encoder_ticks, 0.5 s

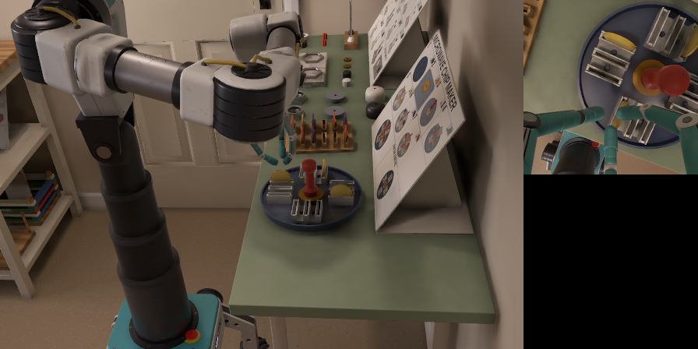R joints 85 29 -96 119 -106 85 12, 375 -7 947, 13 1 -99, -17 -98 -3, 15, tips 0 -15 200, 12 7 199, -12 7 200. Torso joints 430. Base. Camera 498 -1119 1680, -12 81 -57, 99 9 -9
3011,2375,960,3401,840,3014,2180,15,0,-15,200,12,7,199,-12,7,200,430,0,0,2048

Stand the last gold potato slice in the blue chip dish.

2985,2228,1007,3259,868,3058,2450,16,0,-15,200,12,7,199,-12,7,200,430,0,0,2048
